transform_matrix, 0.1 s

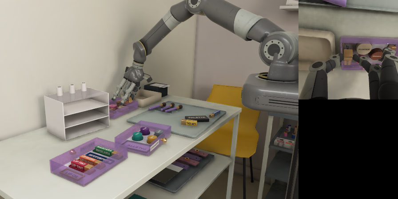R 780 -225 71, 28 -1 -96, 14 99 3, 25, tips 0 -25 176, 30 107 171, 0 23 178, -30 100 175. Base. Camera 91 1086 460, 38 -88 -26, -92 -40 1
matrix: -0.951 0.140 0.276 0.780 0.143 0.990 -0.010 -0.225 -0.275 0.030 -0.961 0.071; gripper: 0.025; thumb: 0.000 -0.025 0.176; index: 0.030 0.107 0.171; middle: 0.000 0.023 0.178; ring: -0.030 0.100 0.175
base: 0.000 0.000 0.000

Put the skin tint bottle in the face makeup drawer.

matrix: -0.951 0.139 0.277 0.780 0.142 0.990 -0.010 -0.225 -0.275 0.030 -0.961 0.071; gripper: 0.029; thumb: 0.000 -0.028 0.176; middle: 0.000 0.024 0.178
